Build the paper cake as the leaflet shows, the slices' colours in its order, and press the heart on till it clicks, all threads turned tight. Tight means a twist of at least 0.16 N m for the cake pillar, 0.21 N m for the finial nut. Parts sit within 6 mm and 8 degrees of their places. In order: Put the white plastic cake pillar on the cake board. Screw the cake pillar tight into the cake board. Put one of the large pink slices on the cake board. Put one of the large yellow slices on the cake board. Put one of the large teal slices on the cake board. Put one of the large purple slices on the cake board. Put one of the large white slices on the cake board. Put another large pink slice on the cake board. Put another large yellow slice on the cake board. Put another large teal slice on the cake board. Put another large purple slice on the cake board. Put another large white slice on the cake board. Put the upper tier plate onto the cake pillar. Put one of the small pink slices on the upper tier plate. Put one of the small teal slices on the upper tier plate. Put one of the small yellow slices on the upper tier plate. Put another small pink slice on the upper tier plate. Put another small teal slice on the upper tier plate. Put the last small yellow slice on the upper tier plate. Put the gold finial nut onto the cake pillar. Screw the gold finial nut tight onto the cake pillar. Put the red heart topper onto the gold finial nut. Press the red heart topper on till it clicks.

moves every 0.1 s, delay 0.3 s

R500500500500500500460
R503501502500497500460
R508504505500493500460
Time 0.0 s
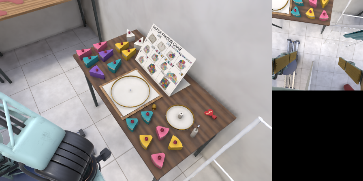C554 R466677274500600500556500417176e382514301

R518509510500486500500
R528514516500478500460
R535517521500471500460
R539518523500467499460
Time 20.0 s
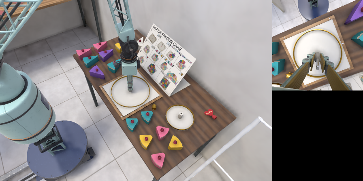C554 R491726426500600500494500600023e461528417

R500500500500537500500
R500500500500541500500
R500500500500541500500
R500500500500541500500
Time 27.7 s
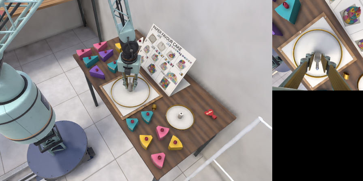C554 R492727425500600500600500496034e462528416

R500500500500459500500
R500500500500459499500
R500500500500459500500
R500500500500459500500
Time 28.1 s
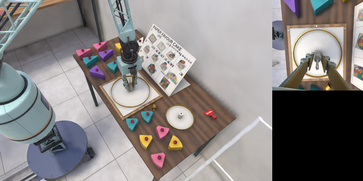C554 R491727425499600500584500555034e462528416

R500500500500459500500
R500500500500461500500
R500500500500468500500
R500500500500477500466
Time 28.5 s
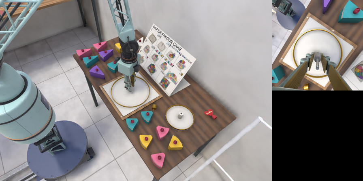C554 R492727425500600500537500593034e462528417

R500500500500488500500
hold
hold
hold
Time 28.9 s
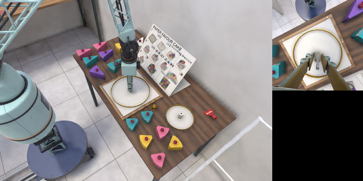C554 R491727425500600500495500600033e461528417

hold
hold
hold
R500500500500508500500
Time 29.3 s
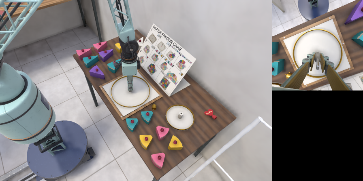C554 R492727426500600500494500600023e461528417

R500500500500518500500
R500500500500529500500
R500500500500537500500
R500500500500541500500
R500500500500542500500
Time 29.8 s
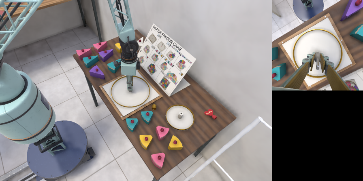C554 R492727425500600500519500598023e461528417

R500500500500541500500
R500500500500541500500
R500500500500541500500
R500500500500542500500
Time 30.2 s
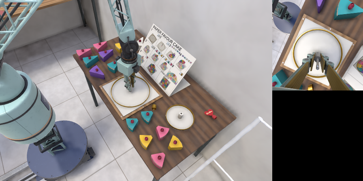C554 R492727425500600500572500569023e462528417

R500500500500542500500
R500500500500541500500
R500500500500541500500
R500500500500541500500
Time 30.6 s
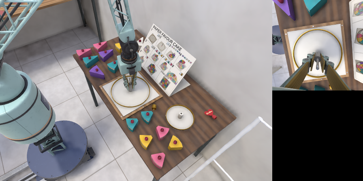C554 R492727425500600500599500514023e462528416

R500501500500541500500
R500501500500541500500
R500501500500542500500
R500501500500542500500
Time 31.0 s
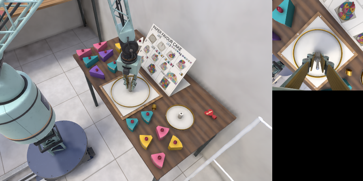C554 R491727425500600500589500455023e462528417

R500501500500541500500
R500501500500541500500
R500501500500541500500
R500501500500542500500
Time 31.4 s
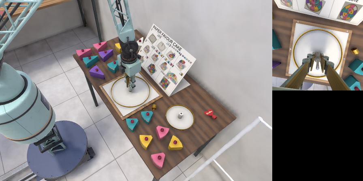C554 R491727425500600500547500411023e462528416

R500501500500542500500
R500501500500542500500
R500501500500541500500
R500501500500541500500
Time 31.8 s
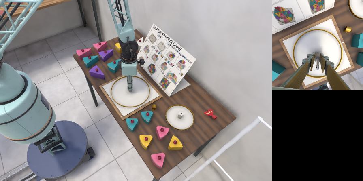C554 R491727425500600500487500401023e462528416

R500501500500542500500
R500501500500542500500
R500501500500541500500
R500501500500541500500
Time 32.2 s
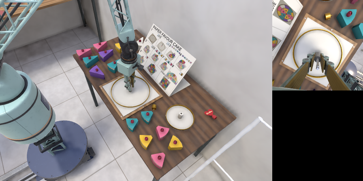C554 R491727425500600500432500427023e462528417

R500501500500542500500
R500501500501542500500
R500501500501542500500
R500501500500541500500
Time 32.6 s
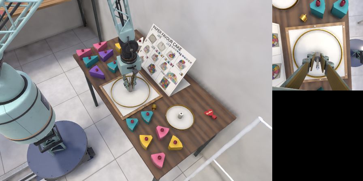C554 R491727425500600500402500480023e462528417

R500501500499541500500
R500501500500541500500
R500501500500541500500
R500501500500539500500
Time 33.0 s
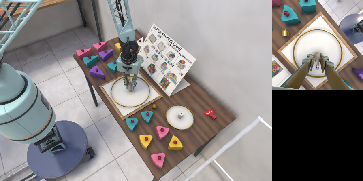C554 R492727425500600500408500540023e462528417

R500501500500530500500
R500501500500520500500
R500501500500510500500
hold
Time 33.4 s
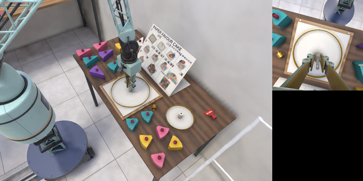C554 R492727425500600500443500582023e462529417

hold
R500501500500500500510
hold
hold
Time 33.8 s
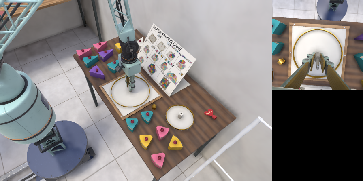C554 R492727425500600500451500587023e462529417

hold
R500499500500498500500
R500500500500492500500
R500500500500483500500
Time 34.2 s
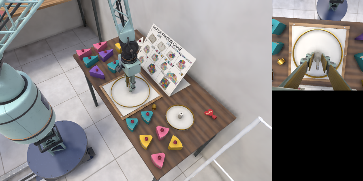C554 R492727425500600500451500587034e462529417

R500500500500472500500
R500500500500463500500
R500500500500459500500
R500500500500459500500
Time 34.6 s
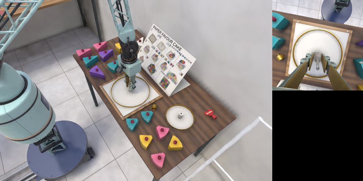C554 R492727425500600500431500573034e462529417

R500500500500459500500
R500500500500459500500
R500500500500459500500
R500500500500459500500
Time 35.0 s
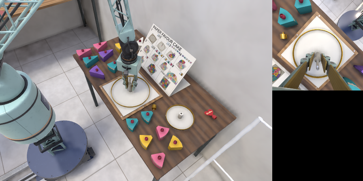C554 R491727425500600500402500520034e462529417

R500500500500459500500
R500500500500459500500
R500500500500459500500
R500500500500459500500
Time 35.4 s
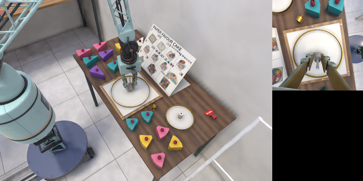C554 R492727425500600500408500460034e462529417

R500500500500459500500
R500500500500459500500
R500500500500459500500
R500500500500459500500
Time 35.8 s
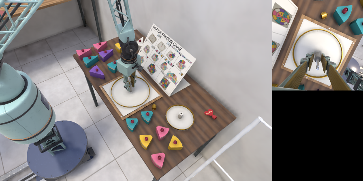C554 R491727425500600500448500414034e462529417

R500500500500459500500
R500500500500459500500
R500500500500459500500
R500500500500459500500
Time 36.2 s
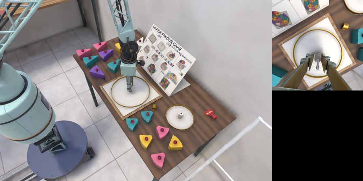C554 R491727425500600500507500400034e462529416

R500500500500459500500
R500500500500459500500
R500500500500459500500
R500500500500459500500
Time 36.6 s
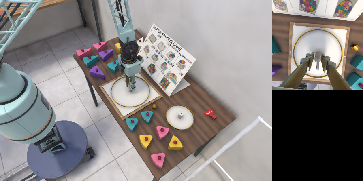C554 R491727425500600500563500423034e462529416

R500500500500459500500
R500500500500459500500
R500500500500459499500
R500500500500459499500
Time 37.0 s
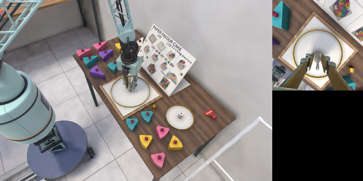C554 R491727425500600500596500473034e462529416

R500500500500459500500
R500500500500459500500
R500500500500459500500
R500500500500459500500
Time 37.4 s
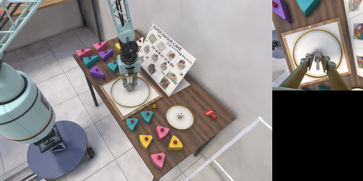C554 R491727425500600500594500534034e462529417

R501500500500459500500
R500500500500459500500
R500500500500459500500
R500500500500460500500
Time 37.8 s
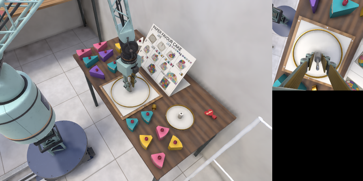C554 R492727425500600500558500582034e462529416

R500500500500468500500
R500500500500477500466
R500500500500488500500
hold
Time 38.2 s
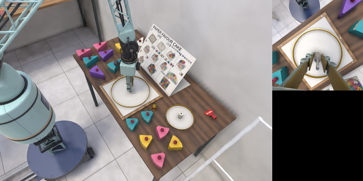C554 R492727425500600500505500600034e462529417

hold
hold
hold
hold
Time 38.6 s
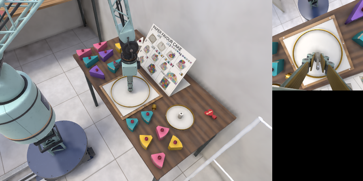C554 R492727425500600500494500600024e462529417

hold
R500500500500508500500
R500499500500518500500
R500499500500529500500
R500499500500537500500
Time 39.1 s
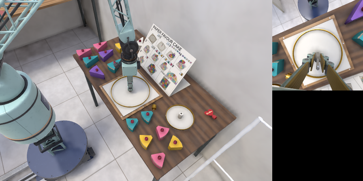C554 R492727425500600500499500600023e462529417

R500499500500541500500
R500499500500541500500
R500499500500541500500
R500499500500541500500
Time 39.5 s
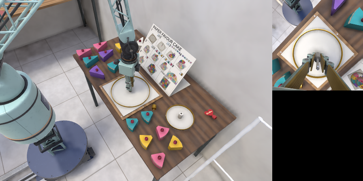C554 R492727425500600500548500588023e462529416

R500499500500541500500
R500499500500541500500
R500499500500542500500
R500499500500542500500
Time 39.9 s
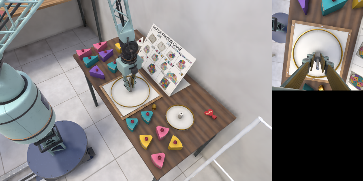C554 R491727425500600500590500544023e462529416

R500499500500541500500
R500499500500541500500
R500499500500541500500
R500499500500541500500
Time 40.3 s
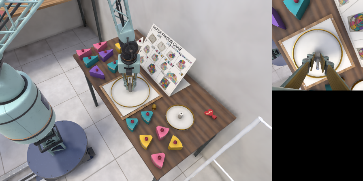C554 R491727425500600500599500484023e462529417

R500499500500542500500
R500499500500542500500
R500499500500541500500
R500499500500541500500
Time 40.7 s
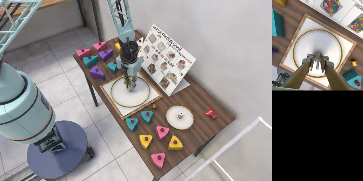C554 R491727425500600500571500430023e462529417

R500499500500542500500
R500499500500541500500
R500499500500541500500
R500499500500542500500
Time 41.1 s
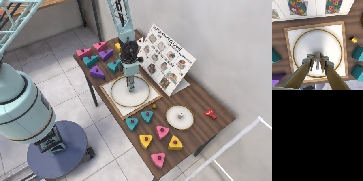C554 R491727425500600500517500401023e462529417

R500499500500541500500
R500499500500541500500
R500499500500541500500
R500499500500541500500
